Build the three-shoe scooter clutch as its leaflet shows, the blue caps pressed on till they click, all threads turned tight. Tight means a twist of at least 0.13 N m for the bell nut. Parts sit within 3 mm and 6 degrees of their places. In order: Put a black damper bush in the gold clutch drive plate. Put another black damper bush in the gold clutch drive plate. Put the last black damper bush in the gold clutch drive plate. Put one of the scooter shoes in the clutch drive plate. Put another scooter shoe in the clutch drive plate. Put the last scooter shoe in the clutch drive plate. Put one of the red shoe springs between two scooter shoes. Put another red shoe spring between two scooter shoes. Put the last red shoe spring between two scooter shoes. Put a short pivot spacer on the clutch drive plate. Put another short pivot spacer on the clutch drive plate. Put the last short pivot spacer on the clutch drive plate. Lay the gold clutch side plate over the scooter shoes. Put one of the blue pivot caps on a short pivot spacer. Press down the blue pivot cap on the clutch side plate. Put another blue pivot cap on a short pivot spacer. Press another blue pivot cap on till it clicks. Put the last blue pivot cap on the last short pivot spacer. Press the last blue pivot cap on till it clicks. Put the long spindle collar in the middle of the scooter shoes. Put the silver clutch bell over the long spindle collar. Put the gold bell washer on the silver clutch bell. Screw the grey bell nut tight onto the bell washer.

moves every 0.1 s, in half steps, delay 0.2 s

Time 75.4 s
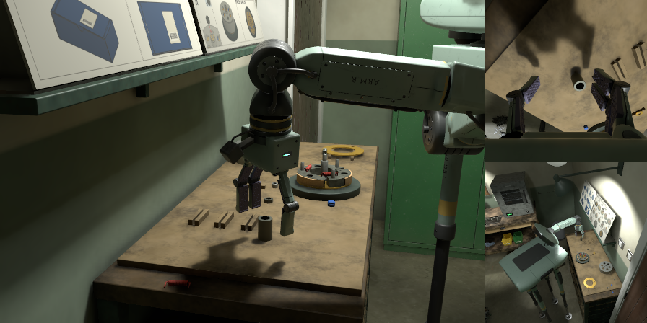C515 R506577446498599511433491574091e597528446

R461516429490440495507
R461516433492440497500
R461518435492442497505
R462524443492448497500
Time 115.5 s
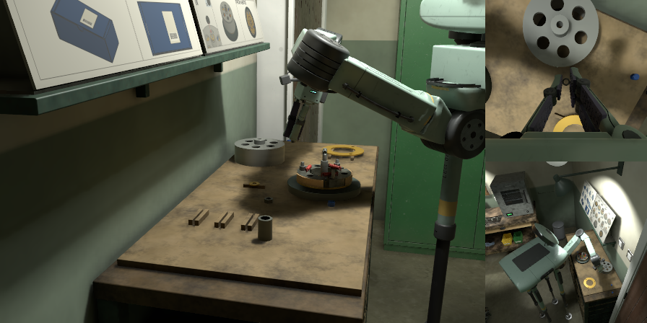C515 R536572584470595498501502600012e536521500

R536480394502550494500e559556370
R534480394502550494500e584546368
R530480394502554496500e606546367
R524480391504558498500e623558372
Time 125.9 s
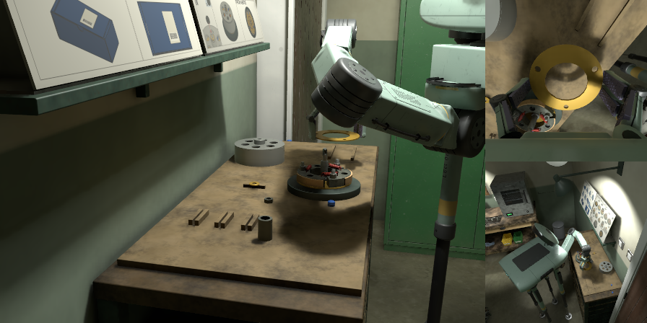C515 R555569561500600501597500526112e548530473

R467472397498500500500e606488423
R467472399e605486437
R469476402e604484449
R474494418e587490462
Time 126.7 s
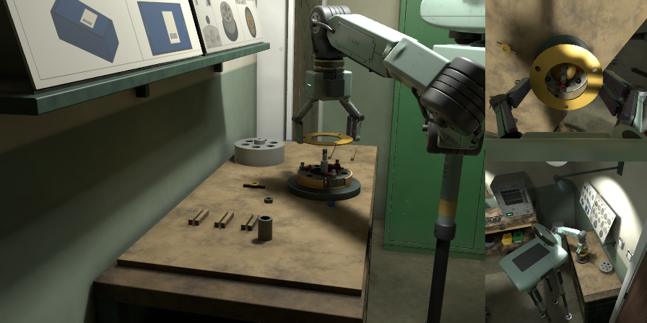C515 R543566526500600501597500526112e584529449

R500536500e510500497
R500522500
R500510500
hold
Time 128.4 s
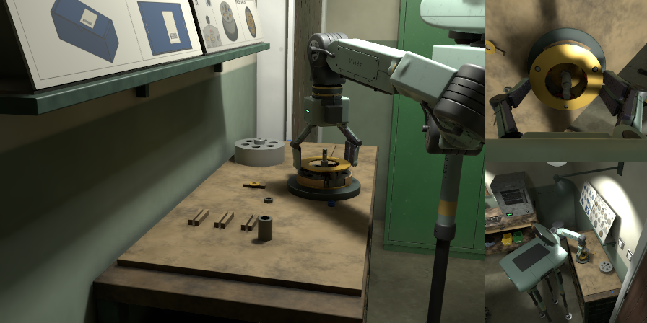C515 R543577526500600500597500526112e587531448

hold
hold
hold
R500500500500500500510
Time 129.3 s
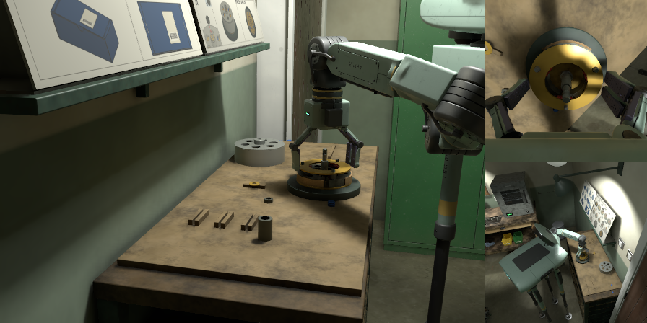C515 R543578526500600500597500526120e587531448

R500482500
R500464498500500500491
R501456490
R501462480500500500479
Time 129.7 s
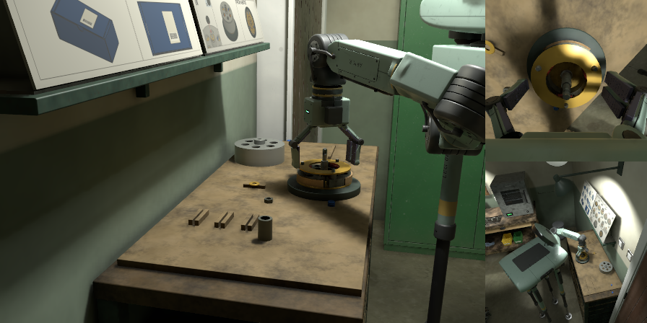C515 R543575525500600500597500526119e587530448

R500478470500498500500
R501492464500498500478
R501500462500498500500
R501500460500498500478e539502491
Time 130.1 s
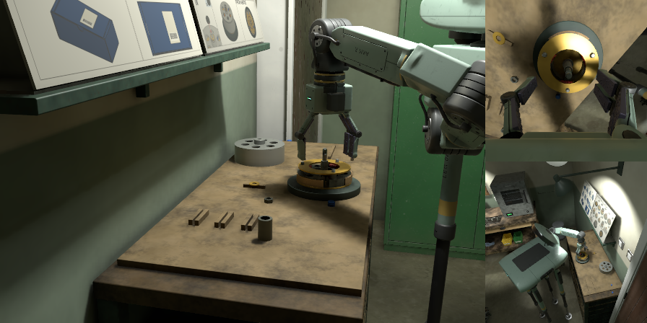C515 R543569520500600501596500526093e592530447

R501500460e542494495
R501500460500498500479e544490497
R501502462e538498497
R501500462498498500476e530502496
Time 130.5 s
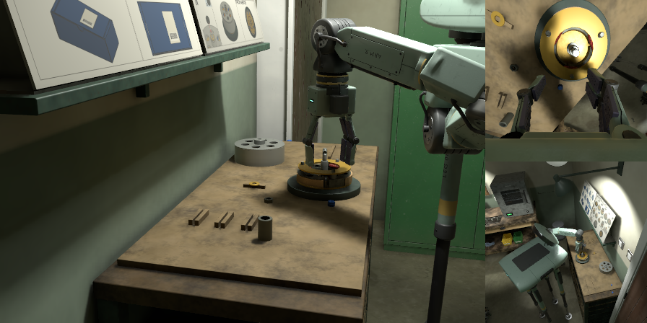C515 R543569512500600501596500527068e600530445

R501500460e536494499
R501500462500498500480e544482503
R501504462e542490501
R500512466500498500489
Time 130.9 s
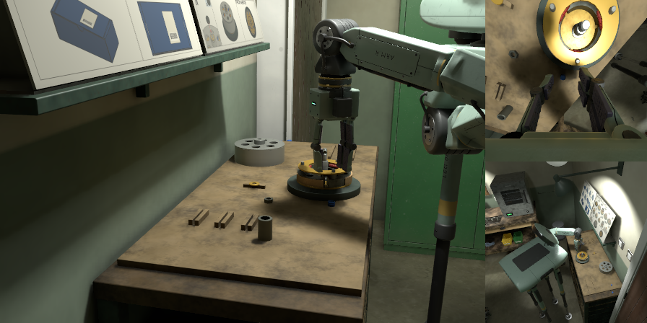C515 R543569503500600500596500529039e609529444

R500528474
R501542484
R501542492498500500500
R500536498
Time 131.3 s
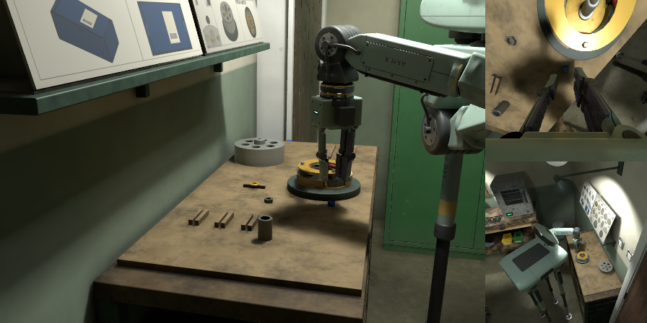C515 R543575498500600501596500530028e613532443

R500522500
R500510500
R500502500
hold
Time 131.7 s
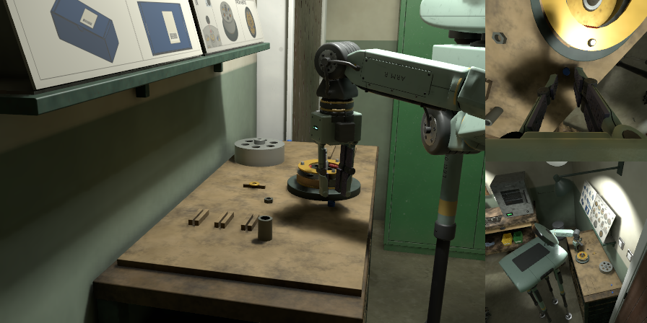C515 R543580498500600500596500530028e613535442

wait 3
R500508500
R500516500
R500522500
R500522500
R502520500
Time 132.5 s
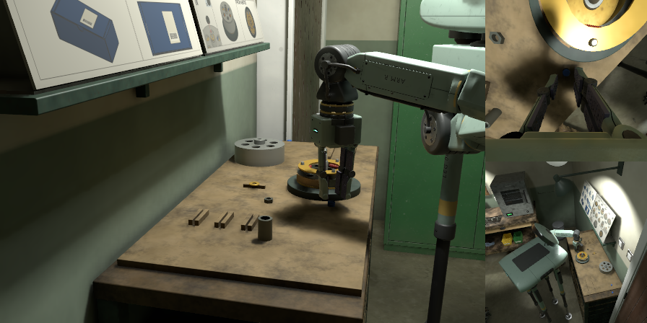C515 R543582498500600500596500529028e613536442

R502514500
R500508500
hold
hold
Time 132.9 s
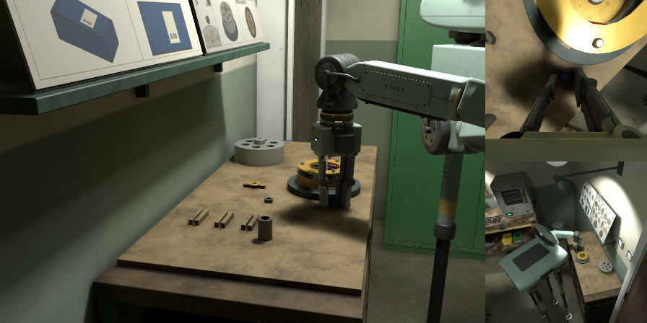C515 R544586498500600500596500530028e613537442

R500498500500500500479
hold
R500500500
hold
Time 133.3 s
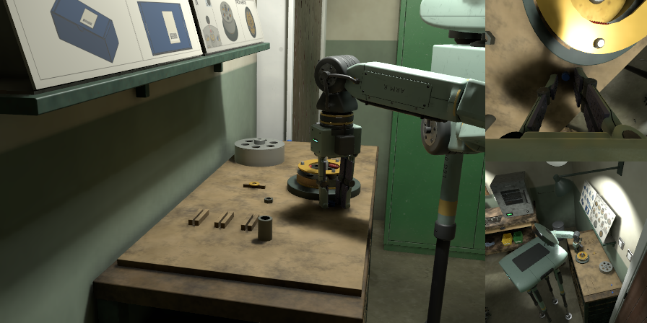C515 R544586498500600500596500530023e613537442

hold
hold
hold
hold
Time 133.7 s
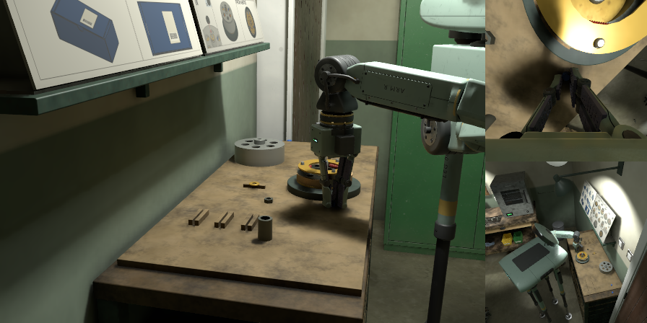C515 R544586498500600500596500530013e613537442

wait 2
R500482500
R500460500
R500438502
R501430508
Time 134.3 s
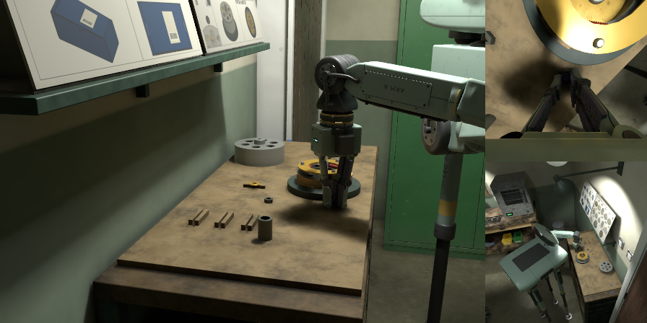C515 R544583498500600500596500530013e613536442

R504434526
R509450545
R512474559
R512492563
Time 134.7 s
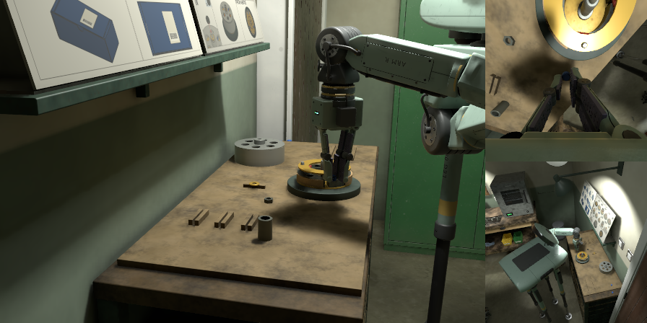C515 R544570501500600500596500530013e611528445

R509506547
R506510525
R501508510
R500506502
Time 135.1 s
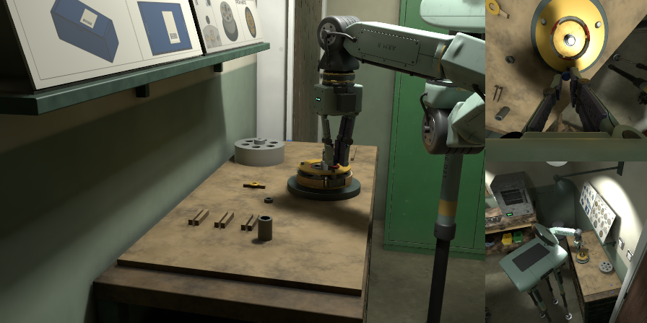C515 R546569512500600499596500529013e606524446

R500504500
hold
hold
hold
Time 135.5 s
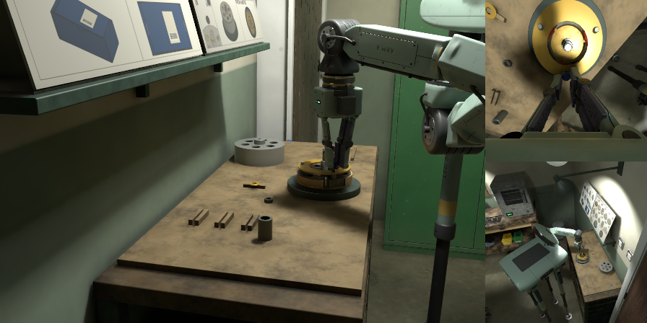C515 R547570513500600500596500530013e606524446

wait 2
R500502500
R500506500
R500510500502500500500
R500512500
R500514500
R500512500
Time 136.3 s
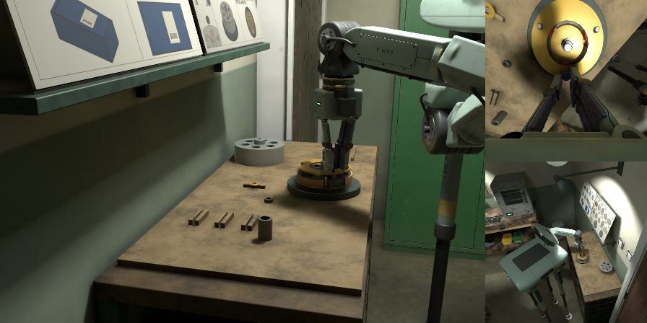C515 R547571513500600501596500530013e606525446

R500510500
hold
hold
R500504500
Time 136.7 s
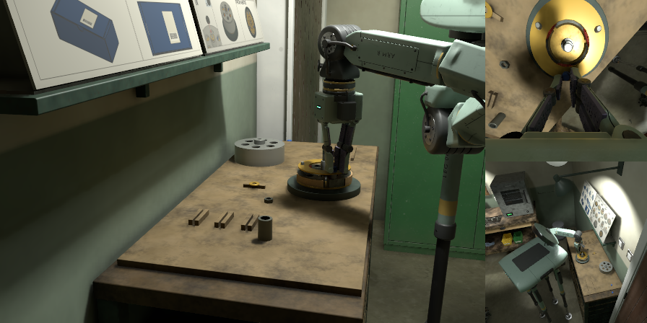C515 R547572513500600501596500530013e606526446

R500500500500500500510
R500498500500500500507
hold
hold
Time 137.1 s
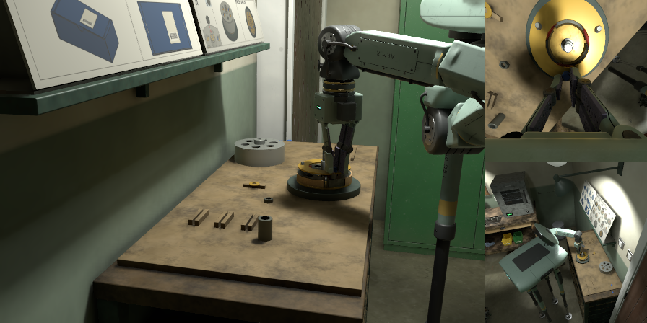C515 R547572513500600501596500530017e606526446

R500498500
R500490500
R500482500498500500500
R500486500
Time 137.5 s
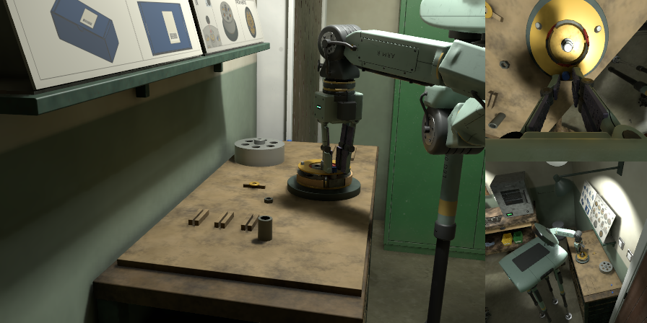C515 R547571513500600501596500530020e606526446

hold
hold
R500500500500500500479
hold
hold
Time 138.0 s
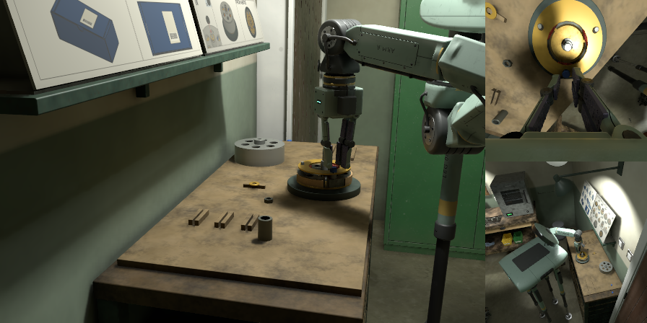C515 R547570513500600500596500530020e606524446

hold
hold
hold
R500502500
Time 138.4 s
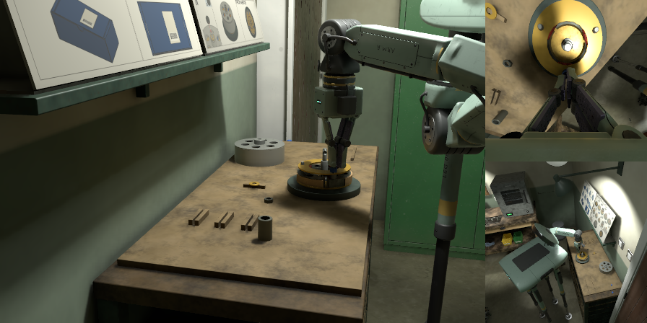C515 R547570513500600500596500530000e606524446

R500506500
R500510500
R500516500
R500520500
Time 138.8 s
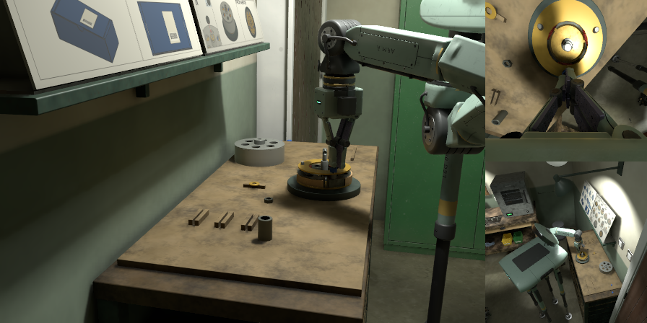C515 R547570513500600500596500530000e606525446

R500526500
R500530500
R500532500
R500528500
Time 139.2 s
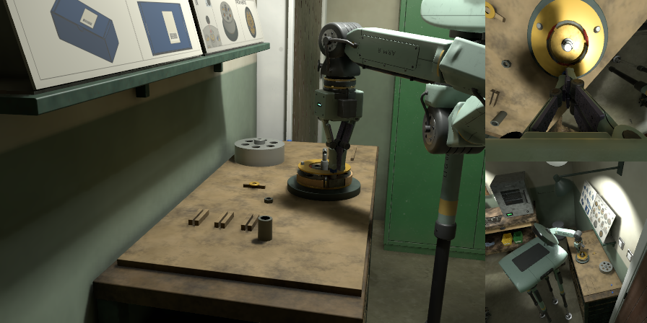C515 R547571513499600500595501530000e606525446

R500510500e500494504
R500494500498500496515
R500490500
hold
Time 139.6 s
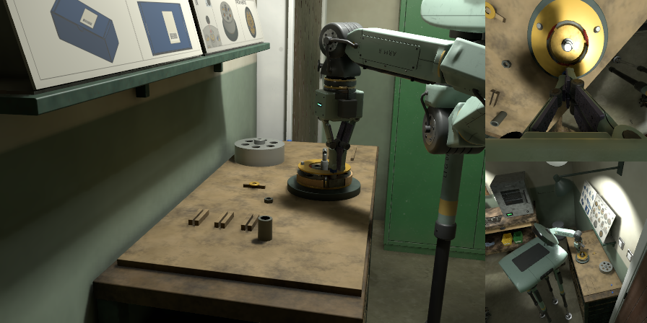C515 R547571513500600500596500530000e606525446

hold
hold
hold
hold
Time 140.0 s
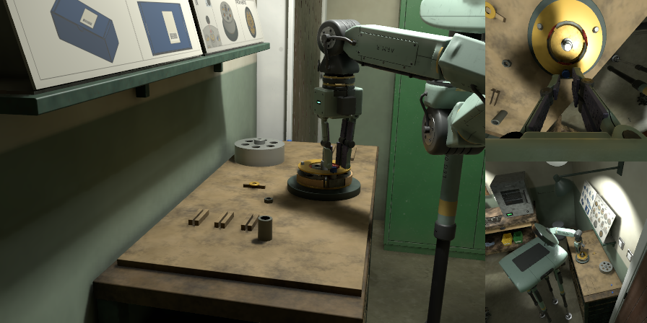C515 R547570513500600500596500530021e606524446

R500504500
R500508500
R500510500
R500510500
R500508500
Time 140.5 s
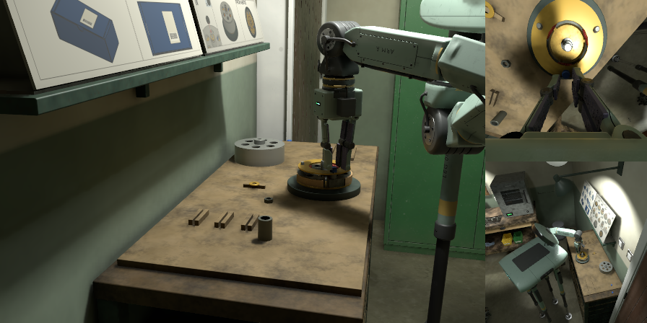C515 R547571513501600500595499530021e606524446

R500506500
hold
hold
R500500500500500500489
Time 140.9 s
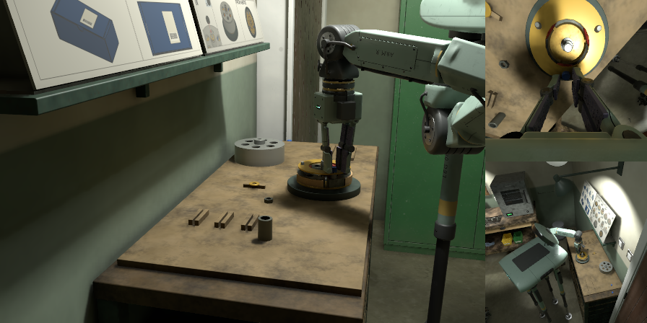C515 R547572513500600500596500530021e606525446

hold
hold
hold
hold
hold
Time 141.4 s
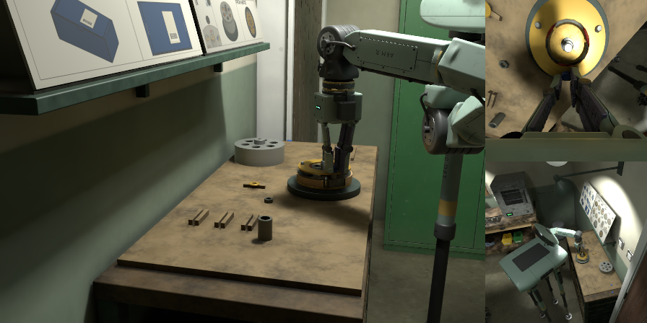C515 R547572513500600500596500530014e606525446

hold
R500498500
R500496500
hold
hold
R500496500500500502510
R500496500500500502507
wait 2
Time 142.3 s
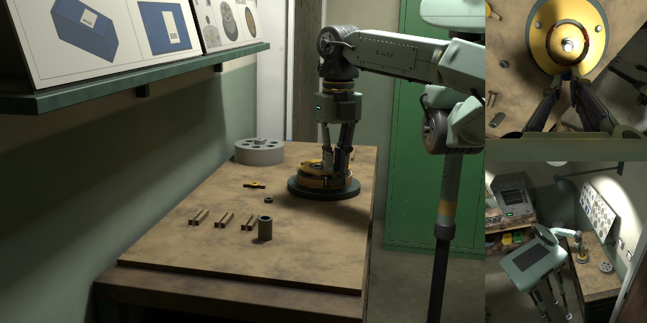C515 R547572513500600500596500530015e606525446

hold
hold
R500480500
R500460502
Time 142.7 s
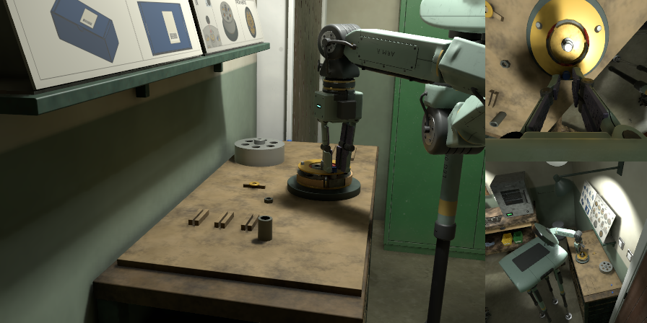C515 R547572513500600500596500530021e606525446

R505448512
R514452529500502498500
R526470554500504498500
R537494575500506500500
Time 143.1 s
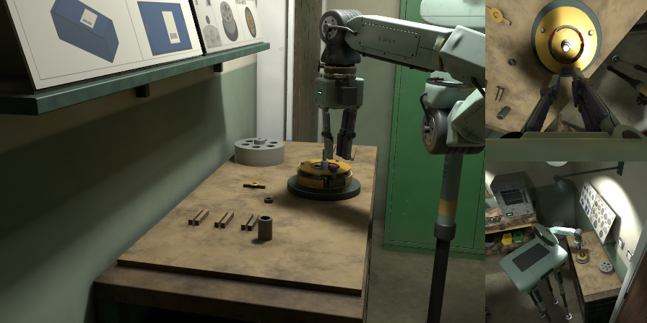C515 R548562515500600500596500529021e605520448

R544510589500506500500e445486514
R543516595500506500503e413500518
R535518601502506498503e380512528
R525518602502506498500e361514542
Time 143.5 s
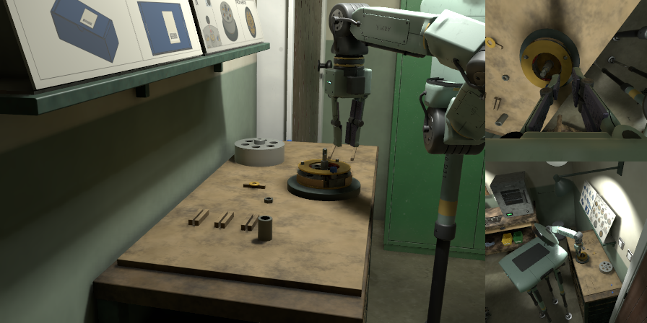C515 R556563533499600499597501525022e594516452

R511518605502508498500e345518563
R496518608502508500500e348518585
R486518609502506500500e363518599
R484518607502506500500e384514606
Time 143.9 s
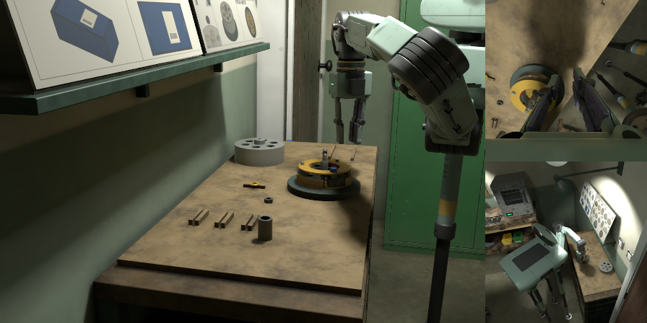C515 R559566554500600499598500520024e564518465

R482516607502506500500e394522611
R478518609502506500500e414514612
R472518606502506500500e436506608
R470516606502506502500e440520610
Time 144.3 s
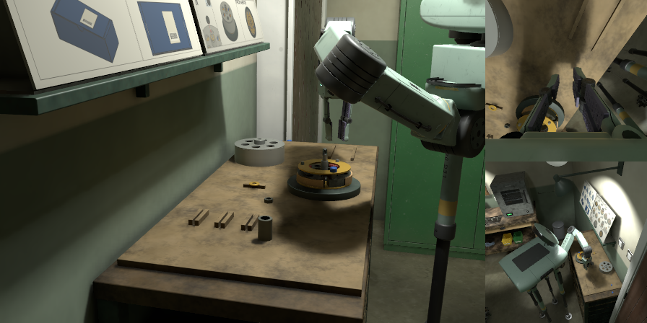C515 R556570577501600499599499516024e542521488

R470516606502506502500e448524607
R469518604502506500503e465514602
R467518604502506500500e477504597
R467518604502506502500e483506595
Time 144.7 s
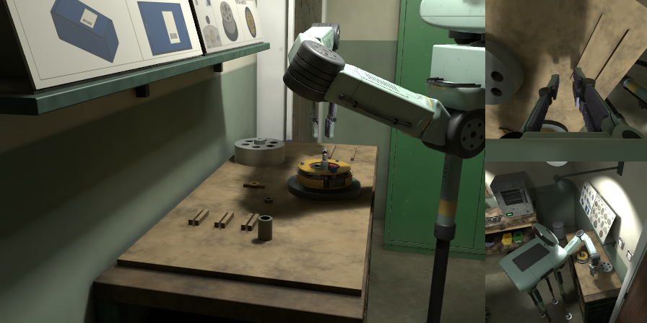C515 R550574599501600499599499512024e532524511

R462518606502506502500
R460518605502506502500
R459518603502506502500
R461518599502506502500
